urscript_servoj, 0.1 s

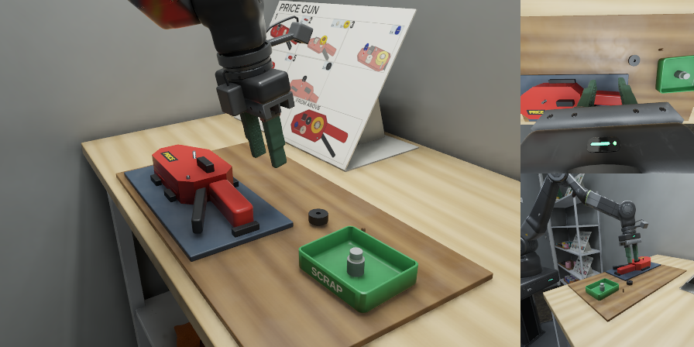R joints -25 46 69 -10 57 -132, 657 179 104, 18 -7 -98, -30 -95 1, 40. Torso joints 461. Camera 177 -204 347, 70 58 -41, 62 -78 -5
servoj([-0.4442, 0.8076, 1.2083, -0.1661, 0.9960, -2.3103])
rq_move(162)
set_torso([0.461])

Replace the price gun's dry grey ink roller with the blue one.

servoj([-0.3368, 0.8370, 1.1377, -0.0507, 1.1097, -2.5089])
